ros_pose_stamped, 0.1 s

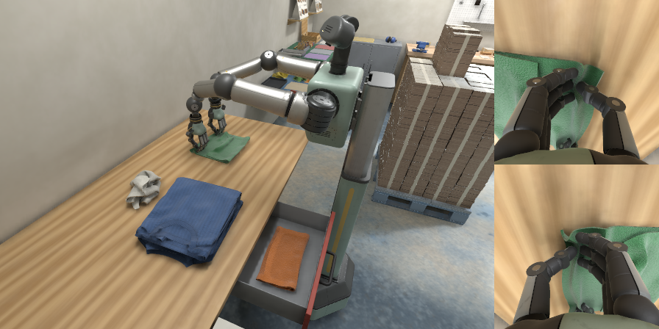R 660 -93 884, -3 -1 -100, -100 -3 3, 3, tips 0 -8 142, 23 8 145, 0 12 146, -23 7 144. L 657 112 884, -3 0 -100, 100 1 -3, 3, tips 0 8 143, 23 -7 145, 0 -12 147, -23 -8 145. Base. Camera -59 1190 1635, 32 -77 -55, -92 -40 3
right_pose: {position: {x: 0.6604, y: -0.0931, z: 0.8836}, orientation: {x: 0.717, y: -0.697, z: -0.007, w: 0.012}}
right_gripper: {position: 0.0027}
right_thumb: {thumb_x: 0.0000, thumb_y: -0.0083, thumb_z: 0.1421}
right_index: {index_x: 0.0230, index_y: 0.0075, index_z: 0.1445}
right_middle: {middle_x: 0.0000, middle_y: 0.0121, middle_z: 0.1461}
right_ring: {ring_x: -0.0230, ring_y: 0.0068, ring_z: 0.1442}
left_pose: {position: {x: 0.6573, y: 0.1124, z: 0.8837}, orientation: {x: -0.702, y: -0.712, z: 0.009, w: 0.012}}
left_gripper: {position: 0.0026}
left_thumb: {thumb_x: 0.0000, thumb_y: 0.0081, thumb_z: 0.1430}
left_index: {index_x: 0.0230, index_y: -0.0067, index_z: 0.1446}
left_middle: {middle_x: 0.0000, middle_y: -0.0122, middle_z: 0.1469}
left_ring: {ring_x: -0.0230, ring_y: -0.0079, ring_z: 0.1449}
base: {forward: 0.0000, left: 0.0000, turn_left: 0.000}

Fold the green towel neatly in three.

right_pose: {position: {x: 0.6522, y: -0.0929, z: 0.9202}, orientation: {x: 0.717, y: -0.696, z: 0.027, w: -0.022}}
right_gripper: {position: 0.0000}
right_thumb: {thumb_x: 0.0000, thumb_y: -0.0027, thumb_z: 0.1395}
right_index: {index_x: 0.0230, index_y: 0.0065, index_z: 0.1440}
right_middle: {middle_x: 0.0000, middle_y: 0.0063, middle_z: 0.1440}
right_ring: {ring_x: -0.0230, ring_y: 0.0061, ring_z: 0.1442}
left_pose: {position: {x: 0.6498, y: 0.1127, z: 0.9195}, orientation: {x: -0.702, y: -0.711, z: -0.024, w: -0.023}}
left_gripper: {position: 0.0000}
left_thumb: {thumb_x: 0.0000, thumb_y: 0.0012, thumb_z: 0.1394}
left_index: {index_x: 0.0230, index_y: -0.0058, index_z: 0.1444}
left_middle: {middle_x: 0.0000, middle_y: -0.0030, middle_z: 0.1438}
left_ring: {ring_x: -0.0230, ring_y: -0.0051, ring_z: 0.1439}
base: {forward: 0.0001, left: 0.0001, turn_left: 0.000}
